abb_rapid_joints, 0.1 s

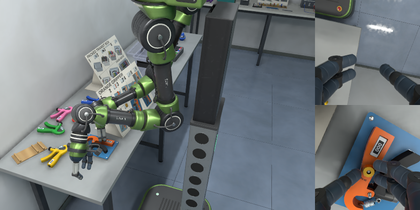R joints -52 16 64 -36 -94 -68, 404 89 52, -2 1 -100, -52 85 2, 17, tips 0 -17 145, 12 17 147, -12 16 147. L joints 39 -17 128 -32 -88 -128, 276 451 223, 0 -2 -100, -11 99 -2, 33, tips 0 26 146, 12 -24 146, -12 -24 146. Torso joints 836. Base. Camera -203 1043 1035, 25 -78 -57, -95 -32 3
T_ROB_R: MoveAbsJ [-51.5,15.7,63.9,-35.8,-94.4,-68.1], vmax, fine, tool0;
T_ROB_R: g_MoveTo 16.9;
T_ROB_R: Set_thumb [0.0,-17.4,145.1];
T_ROB_R: Set_index [11.5,16.7,146.6];
T_ROB_R: Set_middle [-11.5,16.4,146.6];
T_ROB_L: MoveAbsJ [38.7,-17.0,128.4,-32.2,-88.2,-128.4], vmax, fine, tool0;
T_ROB_L: g_MoveTo 32.9;
T_ROB_L: Set_thumb [0.0,26.1,145.9];
T_ROB_L: Set_index [11.5,-23.9,146.3];
T_ROB_L: Set_middle [-11.5,-23.9,146.1];
Set_torso [835.5];
Set_base [0.0,0.0,0.0];

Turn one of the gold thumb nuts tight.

T_ROB_R: MoveAbsJ [-51.8,9.0,72.9,-39.0,-75.1,-95.5], vmax, fine, tool0;
T_ROB_R: g_MoveTo 16.5;
T_ROB_R: Set_thumb [0.0,-17.3,145.1];
T_ROB_R: Set_index [11.5,16.8,146.5];
T_ROB_R: Set_middle [-11.5,16.5,146.6];
T_ROB_L: MoveAbsJ [38.7,-16.9,128.4,-32.2,-88.2,-128.3], vmax, fine, tool0;
T_ROB_L: g_MoveTo 32.5;
T_ROB_L: Set_thumb [0.0,25.9,145.8];
T_ROB_L: Set_index [11.5,-24.0,146.3];
T_ROB_L: Set_middle [-11.5,-24.0,146.0];
Set_base [0.1,-0.1,0.0];
